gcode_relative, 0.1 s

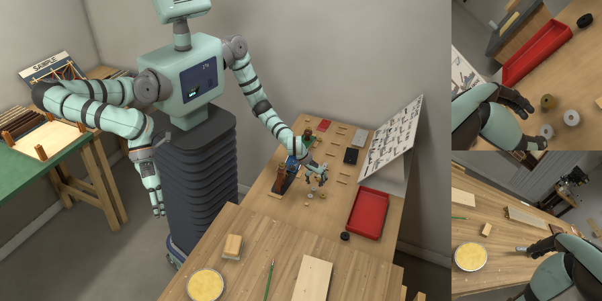R 398 -467 420, 0 0 -100, 87 -50 0, 81, tips 13 -10 103, 18 89 104, 3 90 105. L 505 199 53, 0 1 -100, -87 -49 -1, 34, tips 13 -16 104, 20 -62 105, 6 -63 105. Base. Camera 972 -768 1081, -55 54 -63, 72 69 -5

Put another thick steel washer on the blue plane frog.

T2 G91 G1 X0.2 Y-0.4 Z-1.5 A0.0 B0.0 C0.2 S34.2
